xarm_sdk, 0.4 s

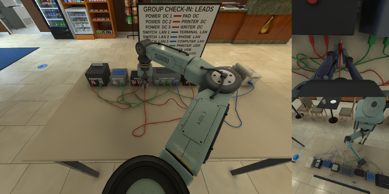R 773 5 851, 2 0 -100, 2 -100 0, 10. Base. Head 0 46. Camera 237 0 1296, 70 0 -72, 0 -100 0
arm.set_servo_cartesian([773.4, 4.5, 850.7, 179.9, -1.1, 1.1])
arm.set_gripper_position(68)
base.move(0.0, 0.0, 0.0)
head.move(-0.1, 45.9)

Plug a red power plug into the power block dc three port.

arm.set_servo_cartesian([779.2, 3.3, 849.5, 179.8, -1.6, 1.1])
arm.set_gripper_position(1)
base.move(0.0, -0.2, 0.0)
head.move(0.0, 45.9)
